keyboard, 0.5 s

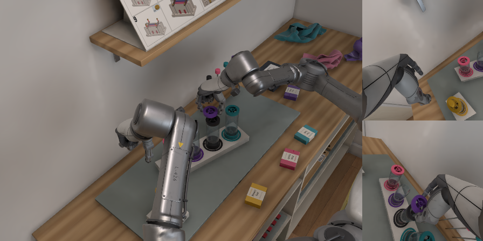R 51 858 940, 1 100 0, -94 1 33, 32, tips 13 17 134, 16 80 135, 7 49 67, -11 47 60. L -162 739 655, 0 100 0, 71 0 -70, 41, tips 12 -12 134, 16 -90 136, 7 -47 80, -11 -43 71. Base. Camera 1084, -4 69 72, 100 6 0

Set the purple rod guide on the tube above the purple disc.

R> a63 f21 s40 x15
